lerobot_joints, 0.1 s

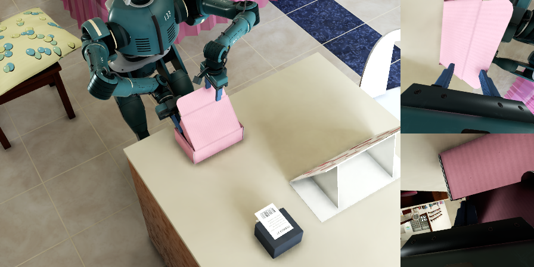R joints 105 19 -132 131 -163 95 136, 467 -98 96, 93 -4 -36, 7 100 5, 2. L joints 107 15 -88 74 109 -103 -28, 481 39 234, -9 -1 -100, -100 0 9, 58. Torso joints 265. Base. Camera 1536 -602 1536, -55 30 -78, 53 85 -5
{"right_j1.pos": 105.4, "right_j2.pos": 18.9, "right_j3.pos": -132.2, "right_j4.pos": 131.1, "right_j5.pos": -162.9, "right_j6.pos": 94.9, "right_j7.pos": 136.3, "right_grip.pos": 2, "left_j1.pos": 107.2, "left_j2.pos": 14.6, "left_j3.pos": -88.1, "left_j4.pos": 74.0, "left_j5.pos": 109.4, "left_j6.pos": -102.7, "left_j7.pos": -28.0, "left_grip.pos": 52, "t1.pos": 265.3, "forward.pos": 0.0, "left.pos": 0.0, "turn_left.pos": 0.0}

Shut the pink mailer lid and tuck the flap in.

{"right_j1.pos": 105.3, "right_j2.pos": 18.8, "right_j3.pos": -132.3, "right_j4.pos": 131.0, "right_j5.pos": -163.1, "right_j6.pos": 95.2, "right_j7.pos": 136.5, "right_grip.pos": 0, "left_j1.pos": 104.7, "left_j2.pos": 15.8, "left_j3.pos": -88.8, "left_j4.pos": 77.3, "left_j5.pos": 107.6, "left_j6.pos": -100.3, "left_j7.pos": -26.8, "left_grip.pos": 52, "t1.pos": 265.2, "forward.pos": 0.0, "left.pos": 0.0, "turn_left.pos": 0.0}
